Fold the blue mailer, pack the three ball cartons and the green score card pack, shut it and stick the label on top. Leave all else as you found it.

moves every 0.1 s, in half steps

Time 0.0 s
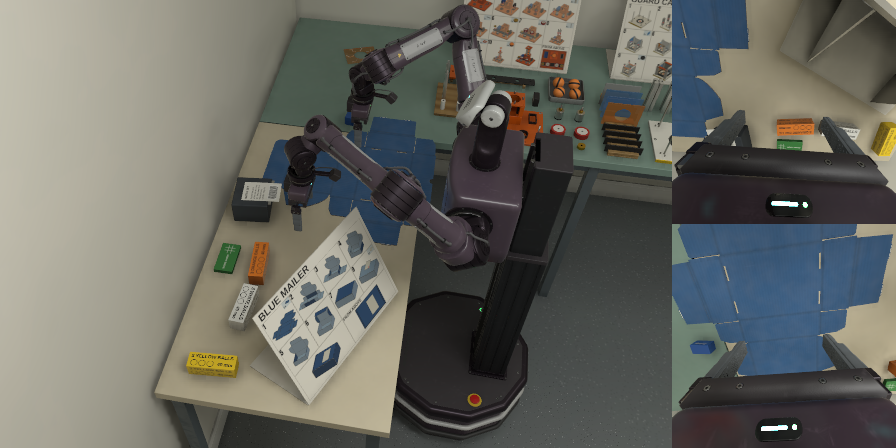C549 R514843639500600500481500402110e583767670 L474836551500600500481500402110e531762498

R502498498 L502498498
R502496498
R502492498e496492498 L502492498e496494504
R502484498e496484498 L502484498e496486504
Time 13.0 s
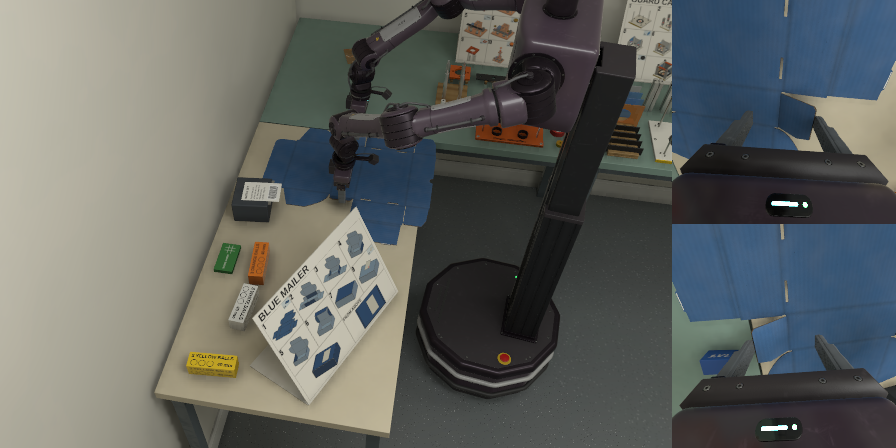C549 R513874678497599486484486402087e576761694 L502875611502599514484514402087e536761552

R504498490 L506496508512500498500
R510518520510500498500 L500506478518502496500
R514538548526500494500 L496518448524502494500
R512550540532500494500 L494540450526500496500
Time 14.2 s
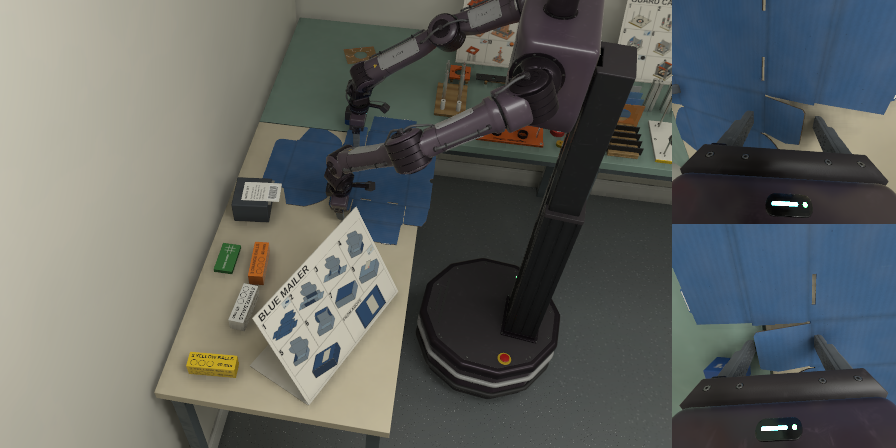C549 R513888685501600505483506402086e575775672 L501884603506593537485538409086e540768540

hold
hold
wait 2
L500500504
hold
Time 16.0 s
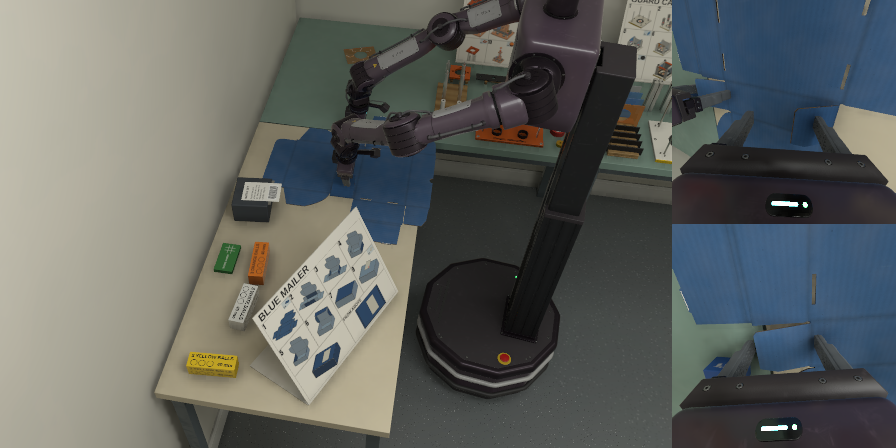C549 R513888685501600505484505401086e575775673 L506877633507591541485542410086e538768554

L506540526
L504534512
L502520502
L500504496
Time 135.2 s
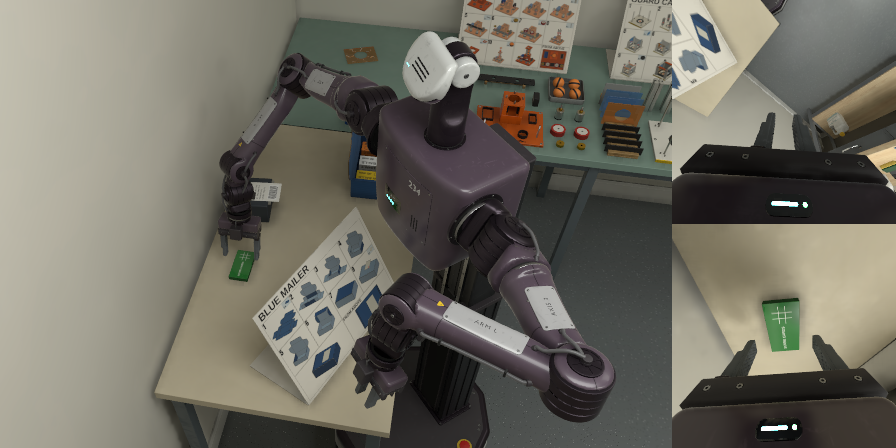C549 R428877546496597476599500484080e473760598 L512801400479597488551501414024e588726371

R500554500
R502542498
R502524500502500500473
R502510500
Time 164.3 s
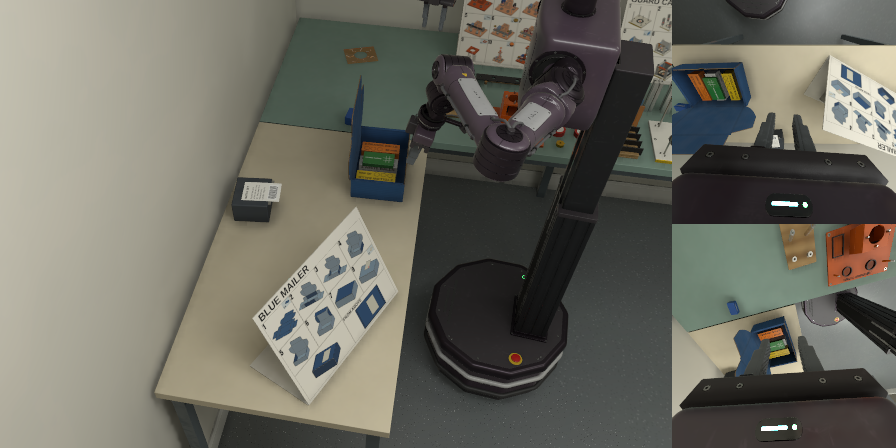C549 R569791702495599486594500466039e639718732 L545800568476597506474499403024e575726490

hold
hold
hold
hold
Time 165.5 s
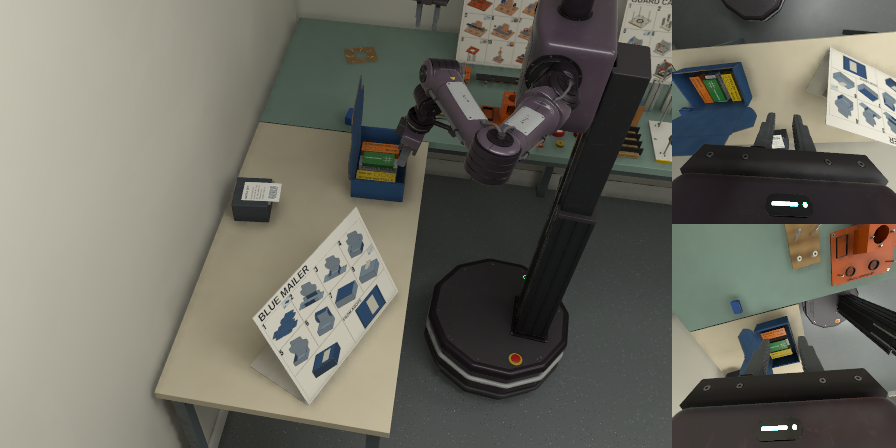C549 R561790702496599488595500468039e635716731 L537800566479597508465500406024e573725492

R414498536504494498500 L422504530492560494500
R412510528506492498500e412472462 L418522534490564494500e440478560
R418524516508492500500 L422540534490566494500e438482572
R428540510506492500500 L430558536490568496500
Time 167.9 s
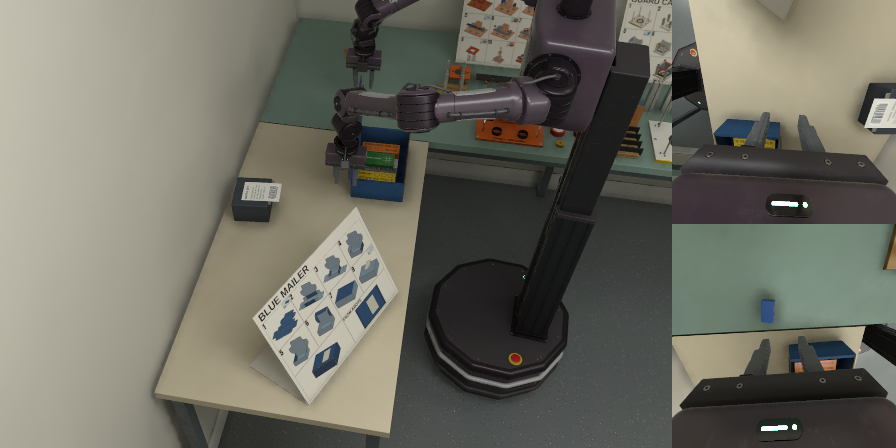C549 R516847702500600500599500487039e584742702 L502847591500600501401500514040e543738540

R512498490 L508498518
R516498476502502500500 L514498538
R510498464 L514496548498502500500
R502498454 L512498550
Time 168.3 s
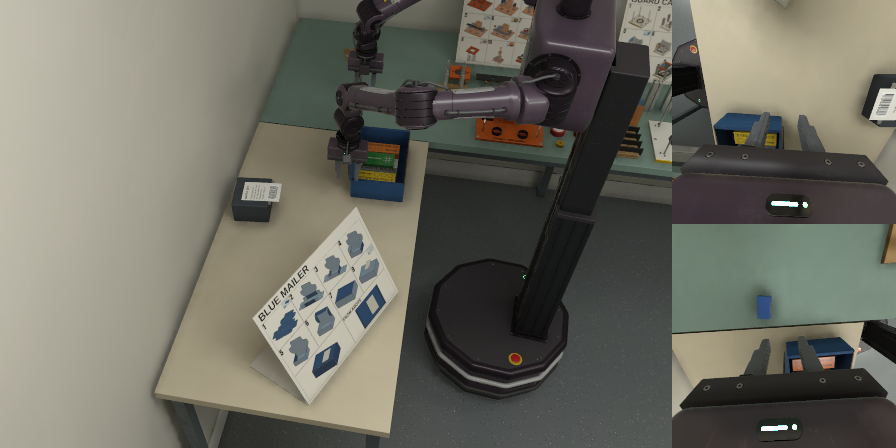C549 R518847698500600501599500486039e584741703 L504847597500600500401500514040e542739545

R498498450 L510498548500500500500
R496498454 L508498540
R498498464 L506498530
R500498478 L506498518
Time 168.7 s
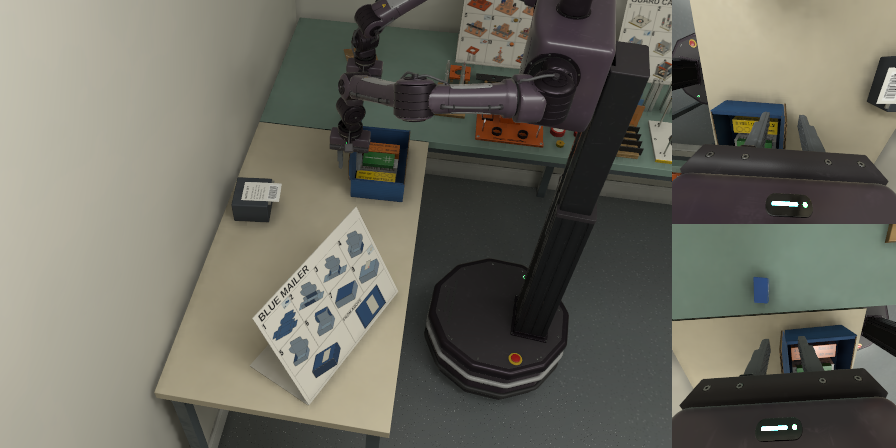C549 R517847688500600501599500486039e582742699 L505847607500600500401500514040e542740553

R504498490
L504498502
hold
R502498500500500500460 L504500498500500500460
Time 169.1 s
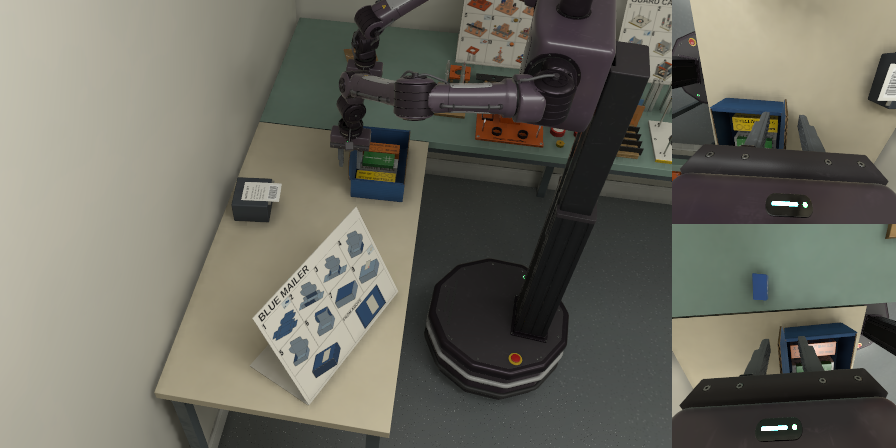C549 R517847687500600500599500486039e582742699 L505847608500600500401500514040e542740554

L502500498
L502498498
hold
hold
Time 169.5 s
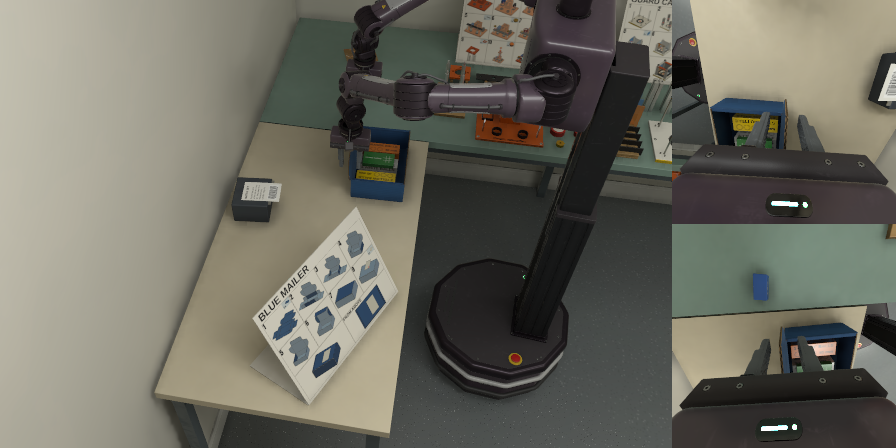C549 R516847687500600500599500486031e582742699 L505847608500600500401500514032e542740554

hold
hold
hold
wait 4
R506498500
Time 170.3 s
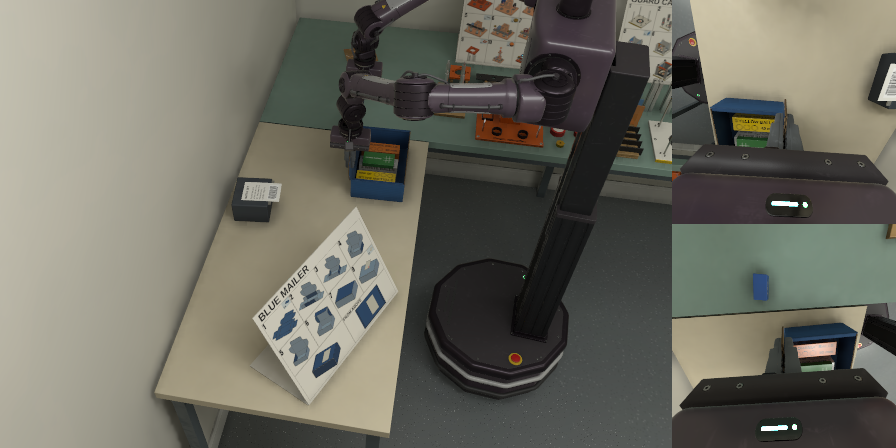C549 R516847687500600500599500486002e582742699 L505847608500600500401500514002e542740554

hold
hold
hold
R510498498500516500500 L508498496500484500500
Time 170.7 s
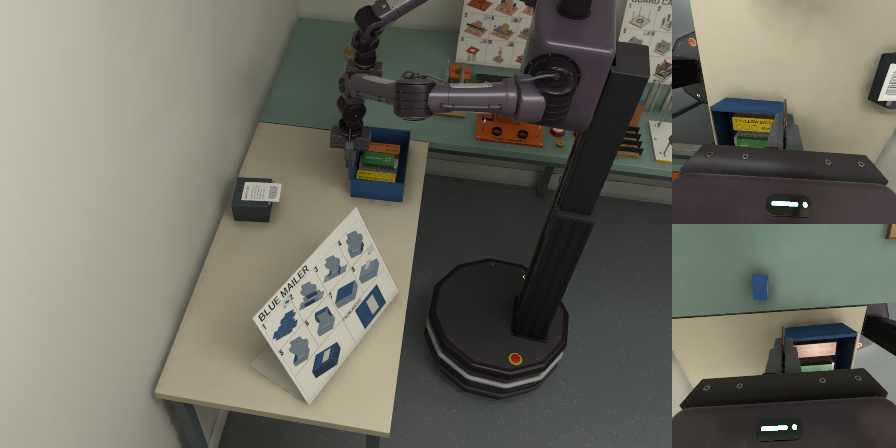C549 R517847687500600500599500484002e582742699 L506847608500600500401500513002e542740554

R516498496500534500500 L516498496500466500500
R526498492500550502500 L526500498502448502500e500510486
R532498488498566506500 L534500502502434504500e502512482
R536502482498576508500 L538502506504426508500e502522478
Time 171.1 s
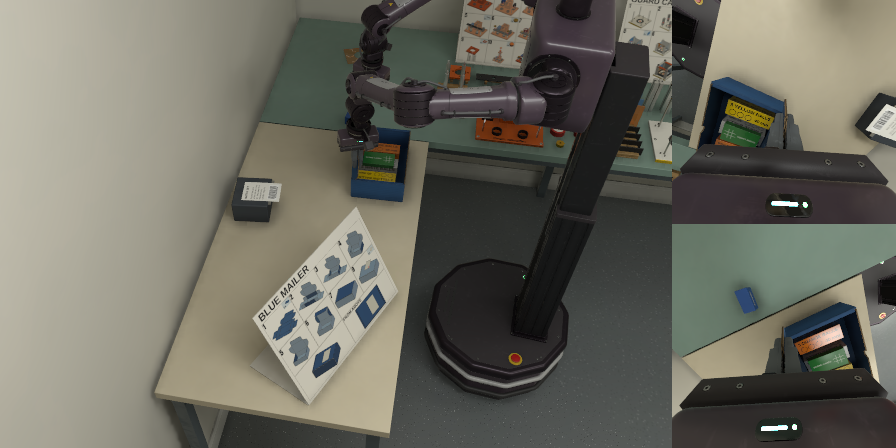C549 R522847686497600501583503444002e586744705 L511847608497600500405497470002e542742550

R536502478496580512500 L542504510506420510500e504526476
R538506472494582518500 L542506514510418514500e504528480
R534508468492582522500 L542510518514418518500e504530486
R530512466490580526500e540528530 L540512522518420520500e504534492
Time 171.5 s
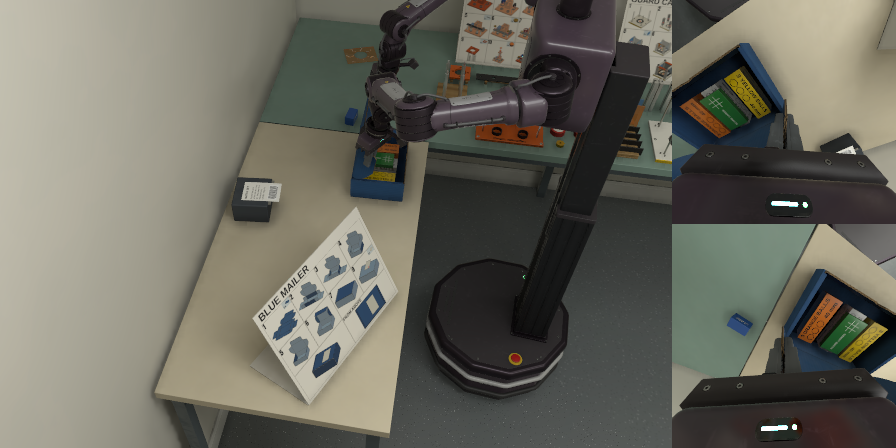C549 R529849680486599502541508409002e596749715 L519849611485599502435492425002e543748545

R528514466488578528500e536528524 L538516524522422522500e506540498
R524516468484572532500e538532522 L534518524524428524500e508542504
R520518470484560534500 L530520522526440526500e512552502
R516520478486544534500 L526520516524456526500e520566492
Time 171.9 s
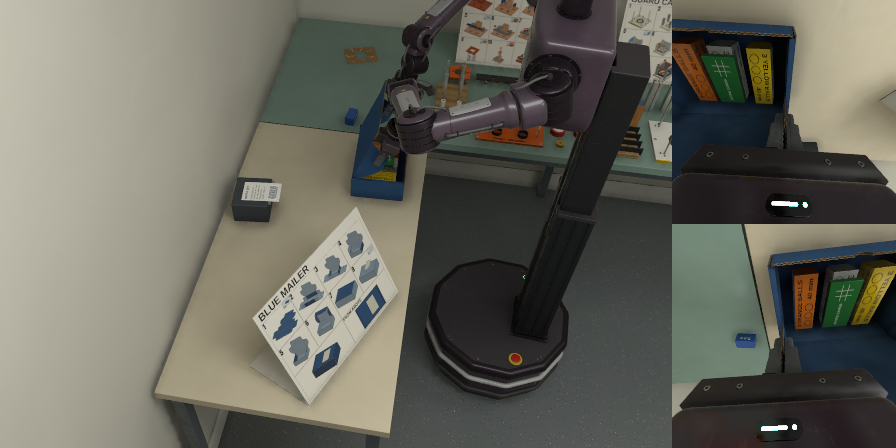C549 R534853673462592505483499401002e605755720 L526853617462592505488501401002e545757545

R516520482492528534500 L522522508520472528500e526570486
R516522490500512532500 L518524502512488530500e522556486
R516522496506498530500 L518524496506502530500e518538486
R516522498510492530500 L516524494502508530500e512520494
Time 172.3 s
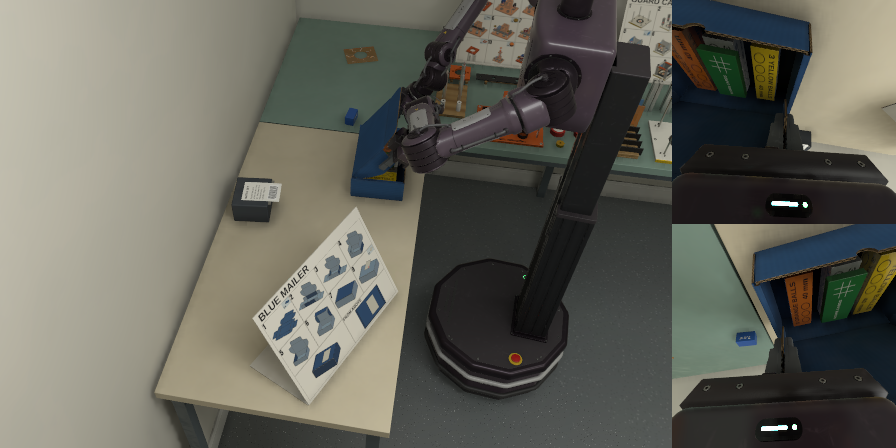C549 R537858672441580508478494403002e613760724 L530858617440580508494506400002e549769542

R514524498510492530500 L514526494500508530500e502504508
R510524498510494528500e496524488 L512526494500506528500e494494526
R508520500510494524500e496534484 L510524492498506526500e492492536
R506512500508496514500e496524488 L506514494498506514500e496494524
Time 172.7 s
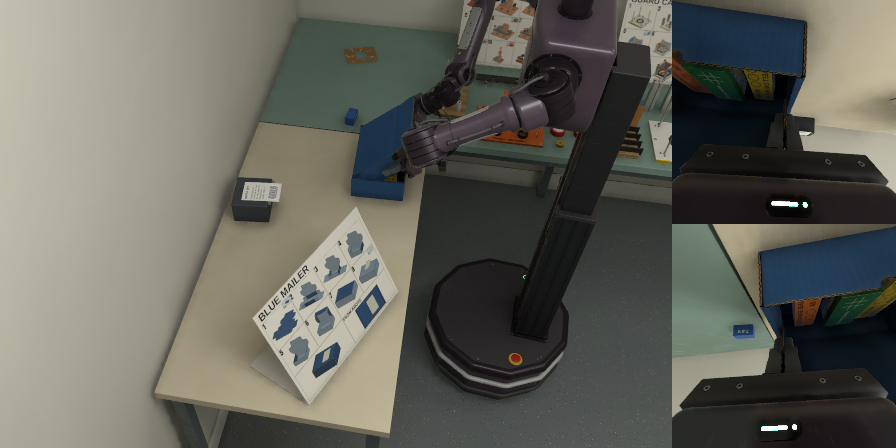C549 R540863672426566510484497401002e613764722 L532863617425566510488503401002e549770546

hold
hold
R498496498500502502500
hold
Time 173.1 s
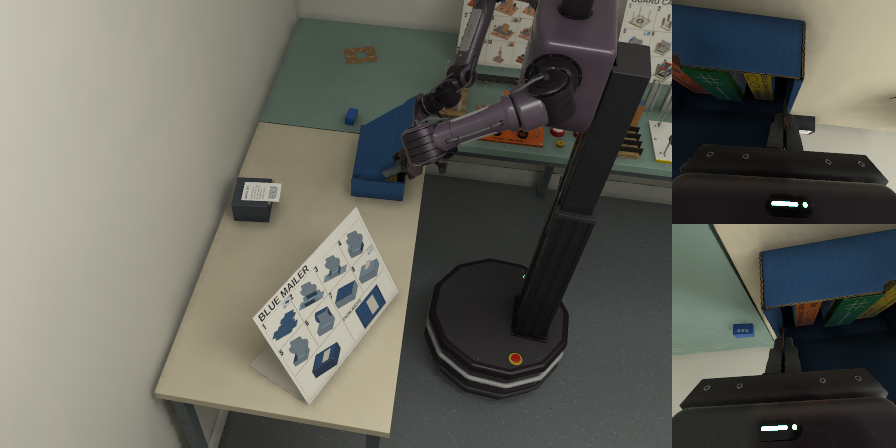C549 R540863672426566510484497401002e613765722 L532863616425565511488502401002e549769547

R500498498
L500502498502500498523
hold
hold
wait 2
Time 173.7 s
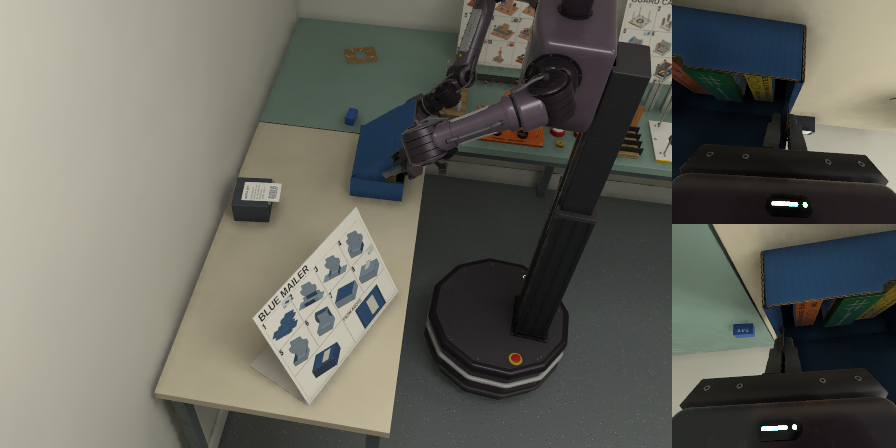C549 R540863672426566511484497401002e613765722 L532863616425566511488503401016e549769547

L500498498500500500500
hold
L506494498
L512488498
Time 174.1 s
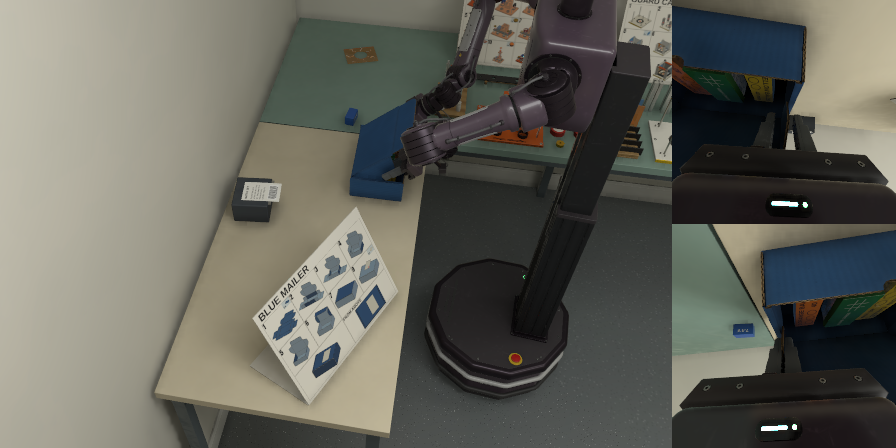C549 R540863672426566511484497401002e613765722 L532863616425566511488503401025e549770547

L528476494e504508476
L544464490e510514464
L550458490
L546458486498502498475
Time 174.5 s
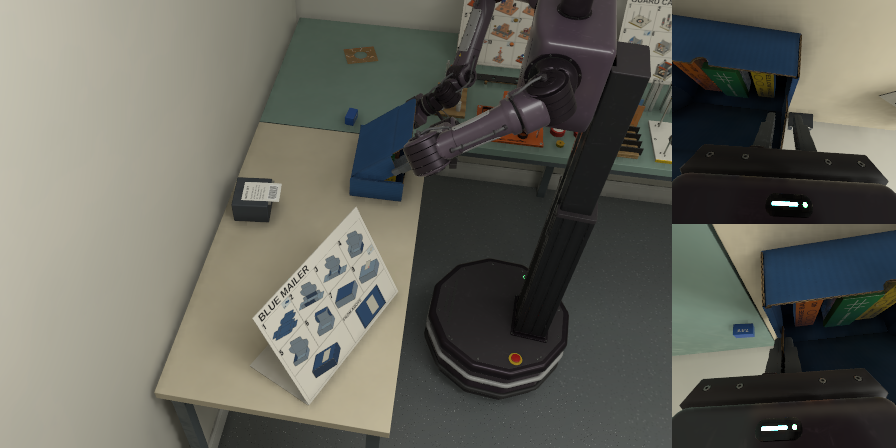C549 R540863672426566511484497401002e613765722 L540856615426566511488503401025e551772540

L526460458482516488500
L504460432466532480500
L470466452464544474500e546514402
L438476492468554470500e524506460
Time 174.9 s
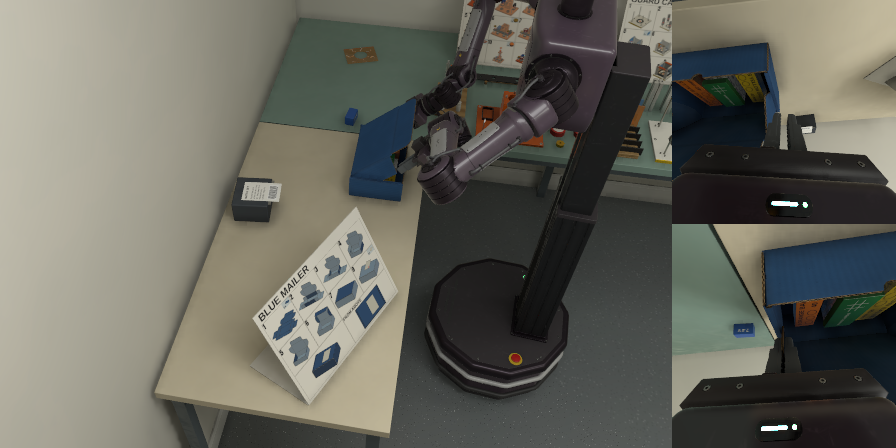C549 R540863672426566511483498401002e613765722 L541847606438578512466487407001e559775520

L420488518472556468500e488486508
L416496532476552468500e464472538
L426500566482548474500
L444504604490544480500
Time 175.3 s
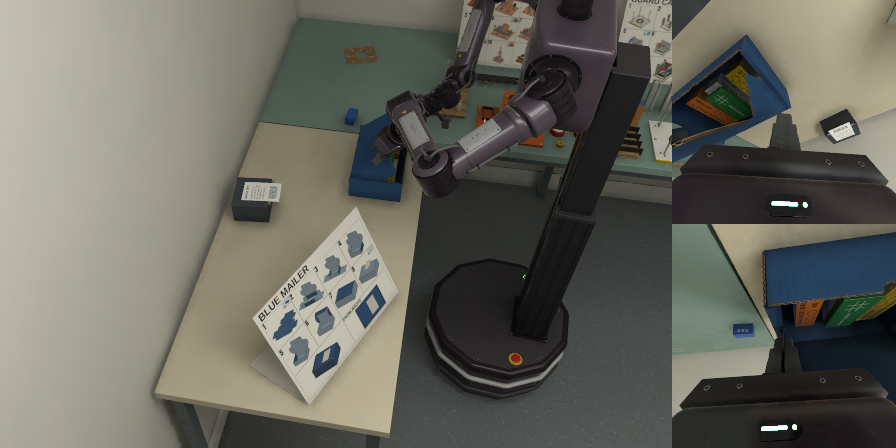C549 R539863672426566511483498401002e613766722 L523846614464592517429484432000e554771528

L463514626492540482500
L473520630494538484500
L486528600496532486500
L496534556496526490500
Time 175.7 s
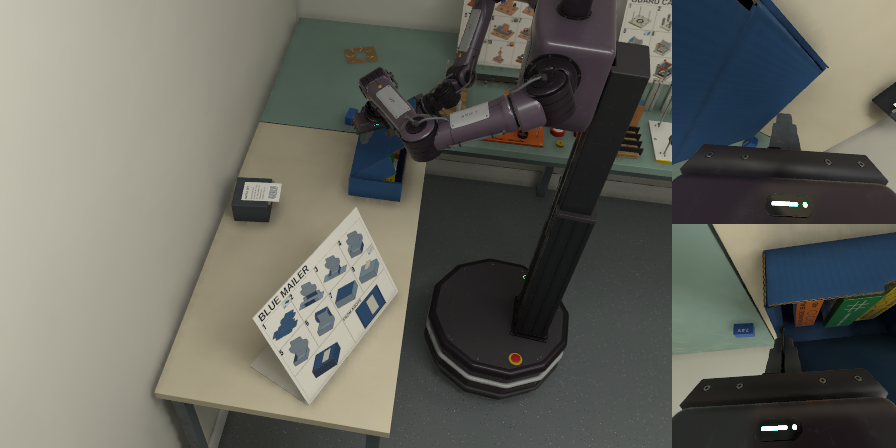C549 R540863672426566511483498401002e613765722 L516851640482596520410492456000e549770555

L500536520498516496500
L500534502
L502524494
hold
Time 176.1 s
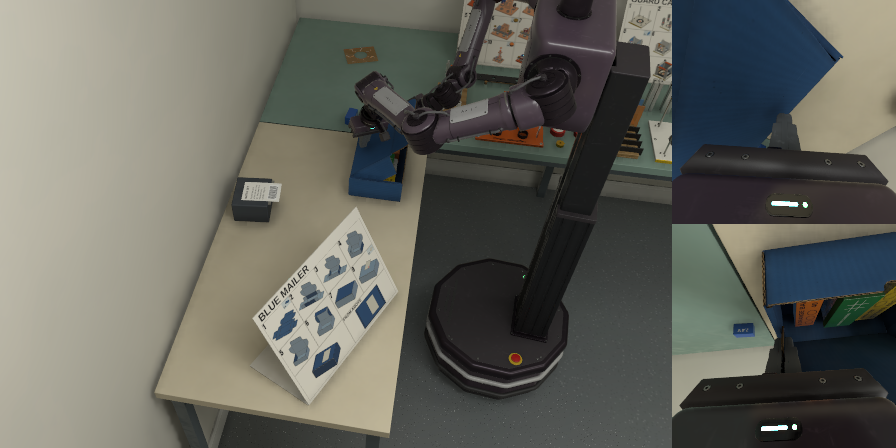C549 R540863672426566511483498401002e613766722 L515859643485597520407494463000e551772561

L502500498500500500500
hold
R502498498500500500523
R502498498 L502504498
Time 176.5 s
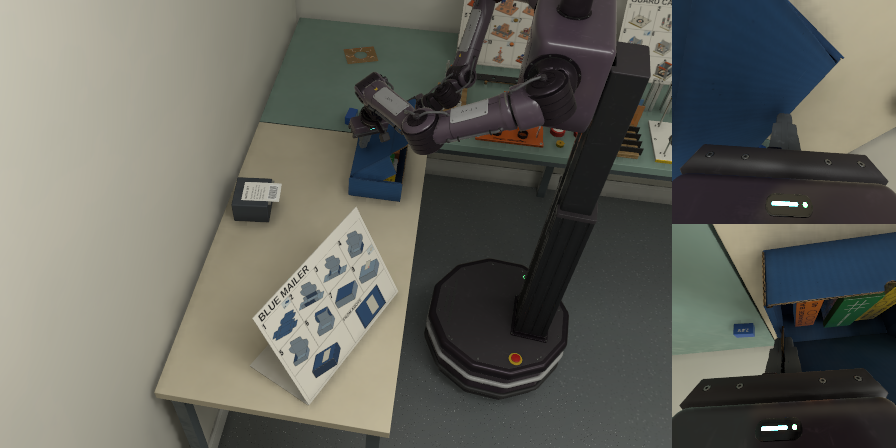C549 R540863672426566511483498401002e613765722 L515859643486597520407494463000e551772561

L502512498
R504496498 L504512498
R508492496e512504504 L502506498
R524478494e528504512
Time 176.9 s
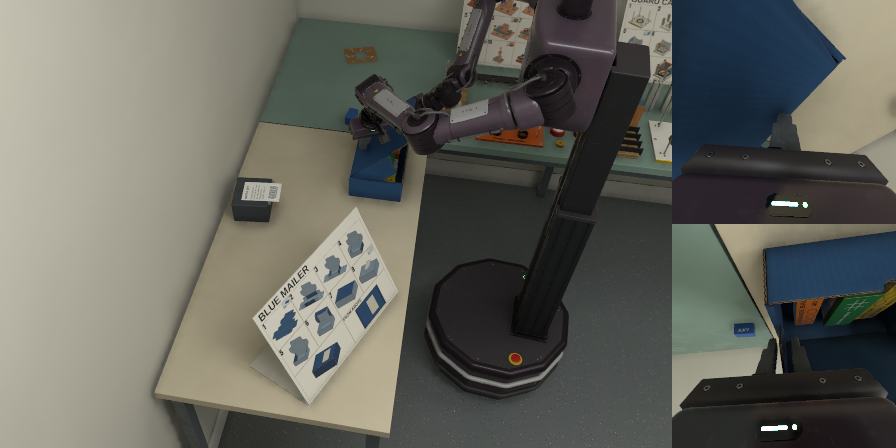C549 R540863672426566511483498401019e614766722 L515861643485597520407494463000e551773562

R540466492e542502518 L504504496
R548458492e544496520
R548458492500500502475e540492518
R546468528500498492500 L506510496
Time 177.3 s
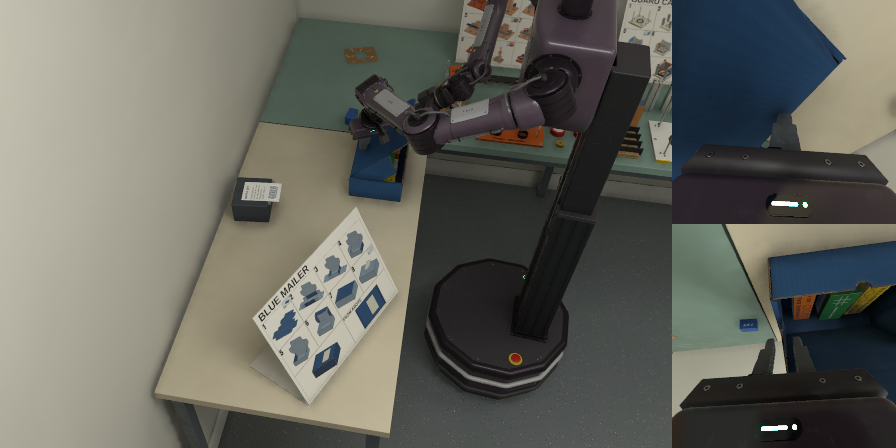C549 R550854671426566511483498401025e624765727 L515861643485597520407494463000e551773562

R542482574502494480500 L510518496
R544488558500494470500 L510524496
R550488500496496464500 L510526496
R548484466496498462500 L508524496
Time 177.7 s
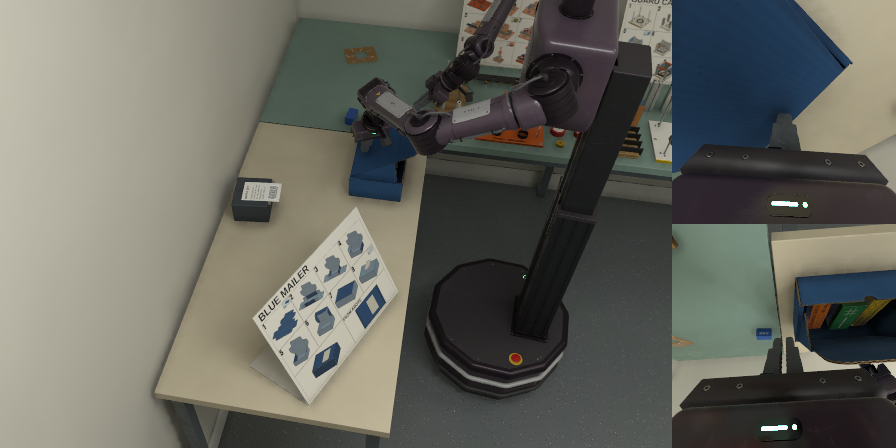C549 R560851680440580507487499401000e638754733 L517864643485597519407493463000e552774562

R540492444498496462500e448500494 L506526496
R528510420502488466500e400524474 L506528496e506506508
R514524400506484470500e370546451 L504528496e504504508
R504534388506484470500e360560427 L502526496
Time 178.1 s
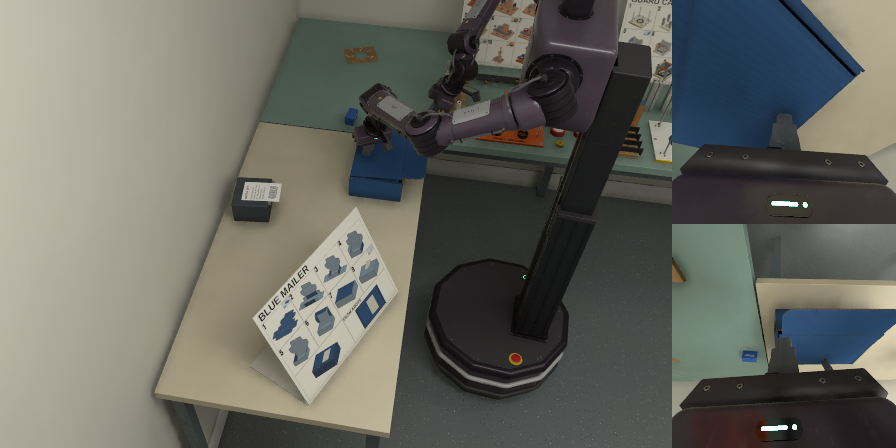C549 R567853664461592504496503400000e620758728 L518869643486597520407494463000e553775563

R498540390504486476500e378558412 L502520496
R502484536498506510500e548478530 L502500498500500500510
Re596454568 L504498496500500500505
R510476554498506512500
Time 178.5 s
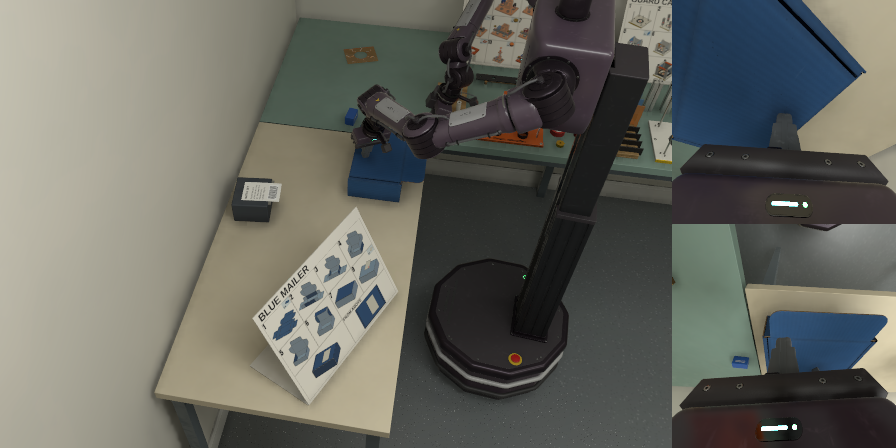C549 R566853661463593504496503400000e618760726 L518869642486597520407494463000e553775562

L506500502
hold
hold
hold
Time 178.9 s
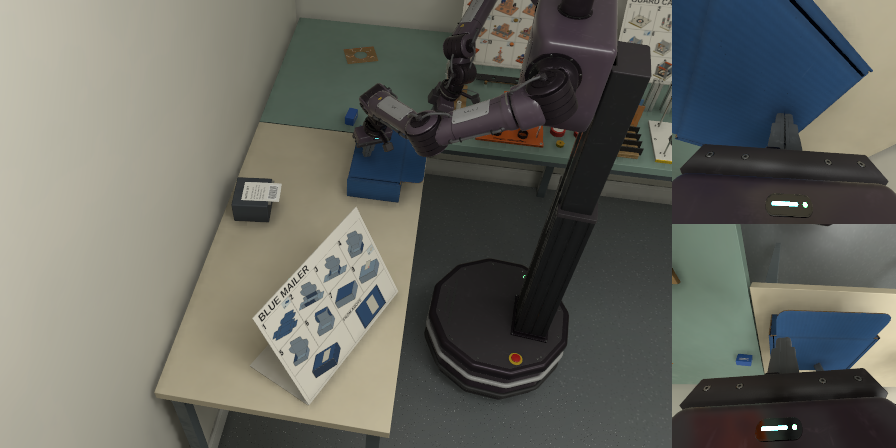C549 R567853663462592504496503400000e619759727 L519869643486597520407494463000e553775562

hold
hold
R504498500
R502496500 L502500498
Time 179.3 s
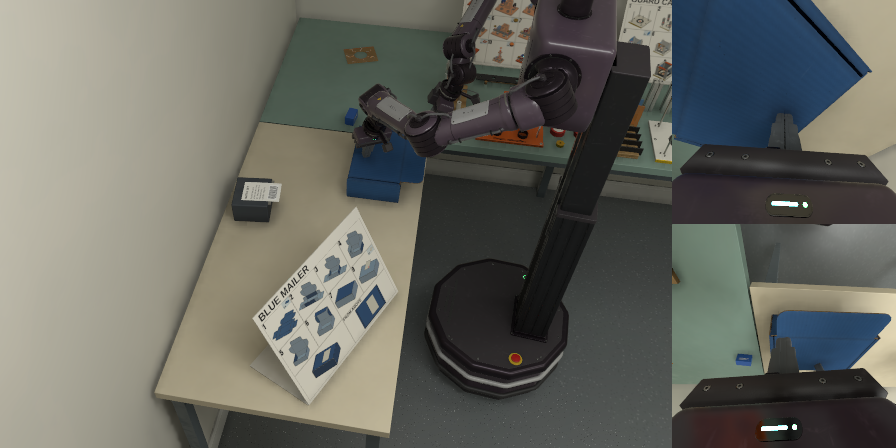C549 R567853663462592504496503400000e619759727 L518869642486597520407494463000e553775562

R502492506500502502500 L500504496500500502500
R500498492500502500500 L500508496
R500520444502492488500 L502514496
R498538404504486480500e392548424 L502520496
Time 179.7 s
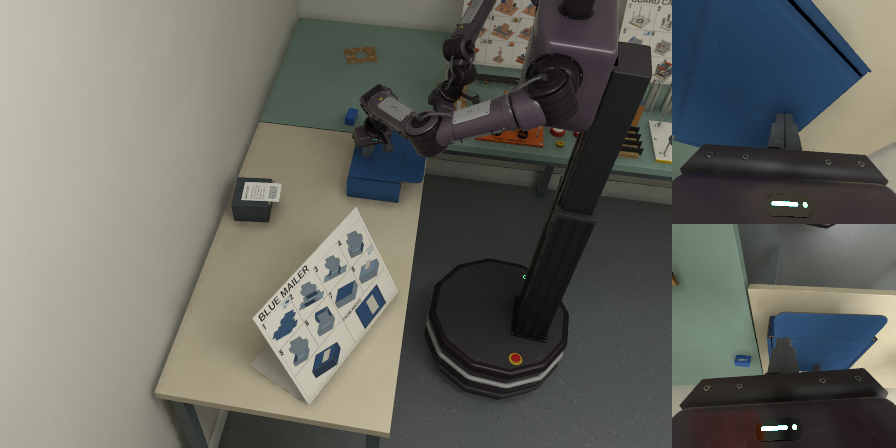C549 R567854658465594503498503400000e614762724 L518869642484597519408492463000e553775562

R492546400504490484500
R490546418502496490500
R494536448
R498522472
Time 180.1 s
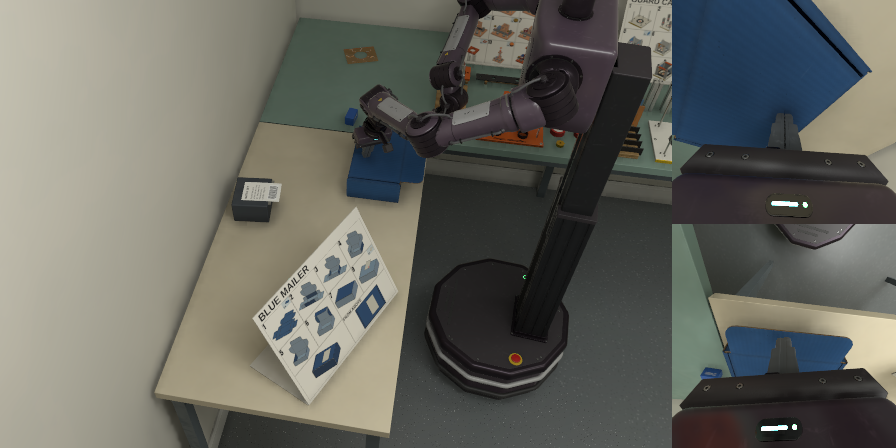C549 R565863641473596504503505400000e599771708 L518869642485597520407493463000e553775563

R500510490
hold
hold
hold
hold
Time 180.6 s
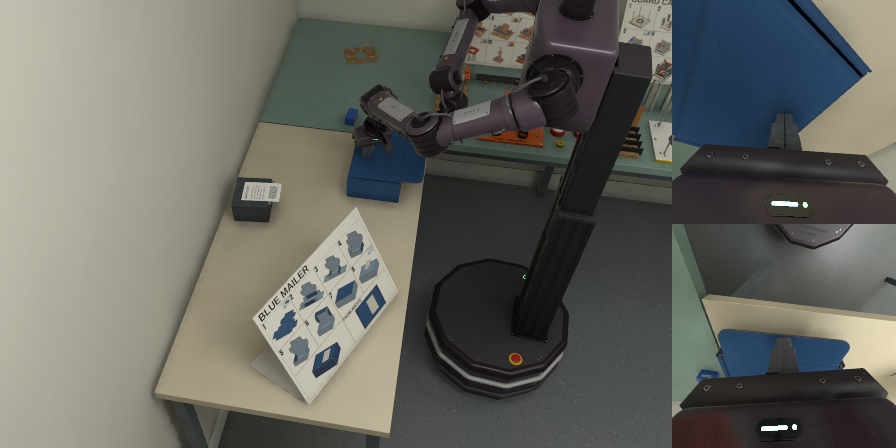C549 R565865639473596504503505400000e599773707 L518869642485597520407493463000e553775563

hold
R496500500
R494500500
hold
hold
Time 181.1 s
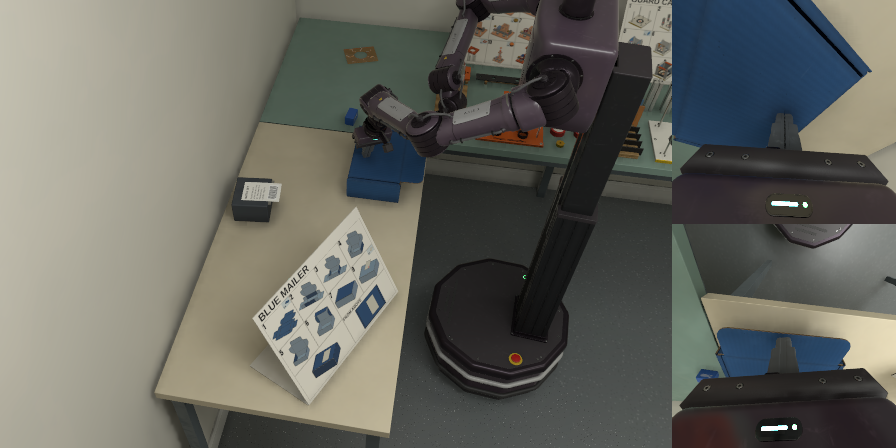C549 R564865639472596504503505400000e599773707 L518869642485597520407493463000e553775563

hold
R496534488500502500500 L502520496498502500500
R492568478500506500500e490528466 L502522496498504500500
R496574484e492526468 L502522496500504500500
